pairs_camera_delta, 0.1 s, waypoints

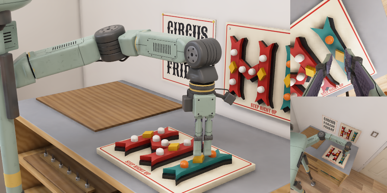R 144 128 1170, 1 95 30, 11 29 -95, 29. Base. Camera 556, -1 -95 -30

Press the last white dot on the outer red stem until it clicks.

position x=+24 y=-9 z=+17 rotation rx=-0.1 ry=-4.5 rz=-1.3 | base forward=+0 left=+0 turn_left=+0.0
